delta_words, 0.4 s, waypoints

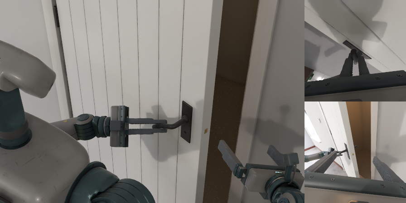R 236 892 850, -23 28 93, 95 29 15, 128. L 28 1048 1097, 96 -19 -19, 2 -67 75, 16. Camera 2026, 0 65 76, 100 0 0

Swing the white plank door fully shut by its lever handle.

R right 1 tipaway 0 L right 125 down 9 away 108 tipnear 4 ccw 14 tipright 3 close 16
